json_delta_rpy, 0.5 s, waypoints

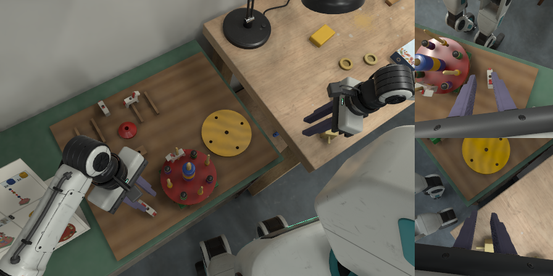R 368 -173 153, 13 23 -97, 87 -50 0, 28. L 310 302 130, -23 -21 -95, -68 74 -1, 32. Base. Camera 177 234 871, 31 -17 -94, -31 -95 7

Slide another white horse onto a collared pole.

{"right": {"position": {"x": 0.3, "y": -0.1, "z": -0.2}, "rotation": {"roll": -0.1, "pitch": 0.0, "yaw": 0.0}}, "left": {"position": {"x": -9.2, "y": 11.3, "z": -66.2}, "rotation": {"roll": -0.5, "pitch": 0.8, "yaw": -6.0}}}
